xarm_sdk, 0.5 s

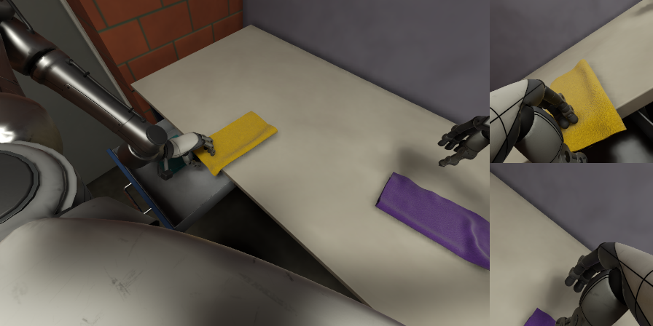R 570 -325 1017, 3 10 -99, 98 -20 1, 46, tips 14 20 134, 25 82 135, 6 82 135, -11 82 131. L 428 305 833, 20 -17 -96, -90 35 -25, 44, tips 14 -22 134, 25 -81 136, 7 -83 135, -11 -82 132. Base. Head 22 58. Camera 118 26 1430, 49 20 -85, 37 -93 0
right.set_servo_cartesian([570.4, -324.7, 1016.8, 179.4, -6.1, 78.5])
right.set_gripper_position(373)
right.move_thumb(13.5, 20.0, 134.3)
right.move_index(25.0, 81.6, 135.0)
right.move_middle(6.4, 81.7, 135.2)
right.move_ring(-11.5, 82.3, 131.1)
left.set_servo_cartesian([427.7, 304.8, 833.2, -165.4, -4.6, -112.6])
left.set_gripper_position(358)
left.move_thumb(13.9, -22.2, 134.3)
left.move_index(24.9, -81.0, 135.8)
left.move_middle(6.9, -83.0, 135.5)
left.move_ring(-11.4, -82.2, 131.5)
base.move(0.0, 0.0, 0.0)
head.move(22.0, 58.0)

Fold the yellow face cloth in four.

right.set_servo_cartesian([570.6, -324.7, 1016.6, 179.4, -6.0, 78.5])
right.set_gripper_position(371)
right.move_thumb(13.4, 20.6, 134.3)
right.move_index(25.0, 81.7, 135.0)
right.move_ring(-11.5, 82.5, 131.1)
left.set_servo_cartesian([428.8, 305.6, 820.6, -147.2, -1.5, -112.5])
left.set_gripper_position(491)
left.move_thumb(12.9, -15.2, 134.3)
left.move_index(24.9, -88.2, 135.0)
left.move_middle(5.9, -92.8, 135.2)
left.move_ring(-11.4, -87.8, 131.8)
base.move(0.0, 0.1, 0.0)
